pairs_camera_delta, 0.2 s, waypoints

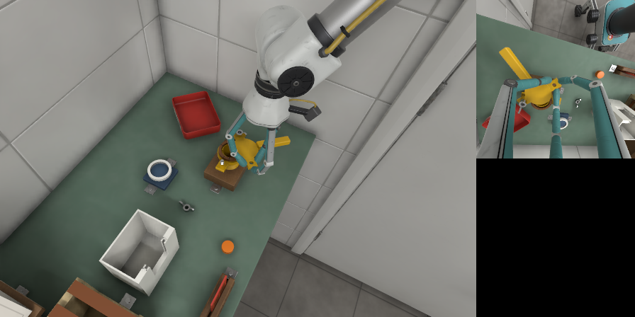R 31 11 691, -12 64 76, -66 52 -54, 17, tips 0 -16 198, 11 7 198, -14 10 199. Base. Camera 674, 8 -55 -83

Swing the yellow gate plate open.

position x=+38 y=-15 z=+26 rotation rx=+7.6 ry=-22.5 rz=-22.3 grip=-15 thumb thumb_x=+0 thumb_y=+15 thumb_z=-5 index index_x=-16 index_y=-10 index_z=-7 middle middle_x=+17 middle_y=-17 middle_z=-9 | base forward=+0 left=+0 turn_left=+0.0
